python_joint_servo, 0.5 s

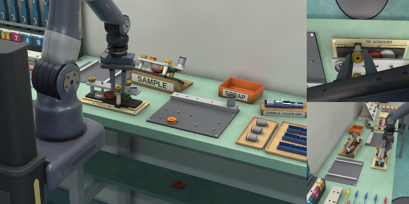R joints 7 18 118 0 44 155, 352 -38 81, 0 0 -100, -30 95 0, 25. Torso joints 561. Base. Camera -1055 -851 782, 82 39 -42, 44 -90 1
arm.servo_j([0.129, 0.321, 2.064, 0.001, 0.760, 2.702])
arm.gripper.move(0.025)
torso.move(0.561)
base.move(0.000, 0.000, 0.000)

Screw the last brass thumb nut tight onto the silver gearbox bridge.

arm.servo_j([0.127, 0.318, 2.066, -0.005, 0.758, 1.651])
arm.gripper.move(0.040)
